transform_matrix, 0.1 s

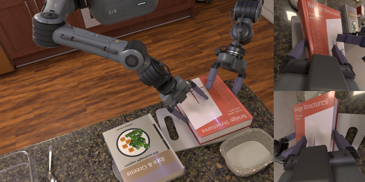R 625 49 110, 29 57 -77, 20 -82 -53, 94. L 594 174 112, 46 -57 -68, -31 -82 48, 94. Base. Camera 1204 -264 889, -68 15 -72, 32 94 -11
right matrix: 0.935 0.202 0.290 0.625 0.002 -0.822 0.569 0.049 0.353 -0.532 -0.770 0.110; gripper: 0.094
left matrix: 0.834 -0.307 0.459 0.594 0.012 -0.821 -0.571 0.174 0.552 0.482 -0.680 0.112; gripper: 0.094
base: 0.000 0.000 0.000

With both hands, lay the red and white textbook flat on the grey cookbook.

right matrix: 0.933 0.237 0.271 0.621 0.007 -0.765 0.644 0.073 0.360 -0.598 -0.716 0.132
left matrix: 0.821 -0.369 0.435 0.593 -0.001 -0.763 -0.646 0.152 0.571 0.530 -0.627 0.133
